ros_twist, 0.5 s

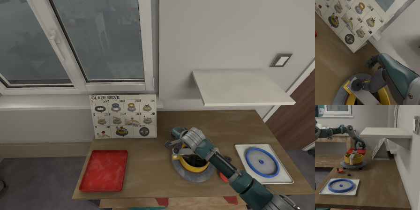R 509 -126 147, 0 0 -100, 97 24 0, 49, tips 10 13 124, 23 77 125, 6 77 125, -10 40 66, -22 39 59. Base. Camera 134 -10 821, 70 -3 -71, -4 -100 0

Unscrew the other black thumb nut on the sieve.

twist: {linear: {x: -0.054, y: 0.036, z: 0.002}, angular: {x: 0.00, y: 0.00, z: 0.00}}
gripper: {position: 0.043}
thumb: {thumb_x: 0.003, thumb_y: 0.001, thumb_z: -0.001}
index: {index_x: 0.000, index_y: 0.000, index_z: 0.000}
middle: {middle_x: 0.000, middle_y: 0.000, middle_z: 0.000}
ring: {ring_x: 0.000, ring_y: 0.000, ring_z: 0.000}
little: {little_x: 0.000, little_y: 0.000, little_z: 0.000}
cmd_vel: {linear: {x: 0.001, y: 0.000}, angular: {z: 0.002}}
